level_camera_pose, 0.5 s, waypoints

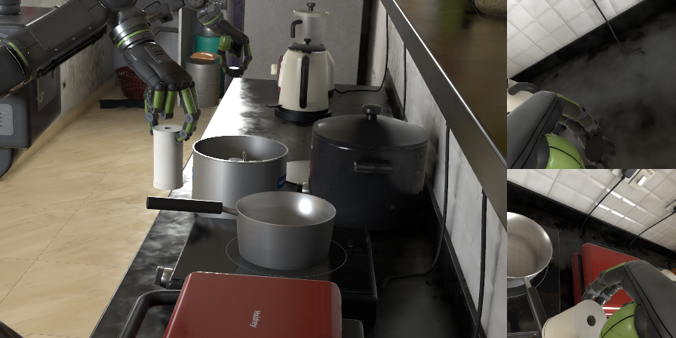R -117 347 1287, 0 100 -1, 82 0 -57, 40, tips 15 17 124, 24 71 125, 6 72 125, -10 43 56, -22 41 51. L -34 433 2268, 0 100 0, -95 1 -30, 22, tips 15 -27 124, 25 -65 126, 6 -63 125, -10 -43 56, -22 -42 51. Base. Camera 635, 1 30 95, 100 -4 0
R471587572500600499582500443040t500500500i500500500m500500500r500500500l500500500 L492608817500600500405501470022t500500500i500500500m500500500r500500500l500500500 B500500500

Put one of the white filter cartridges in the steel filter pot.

R485588619500600500595500470025t501522495i498488497m500488496 L492608817500600500405500470007t502486497i498510497m500504499
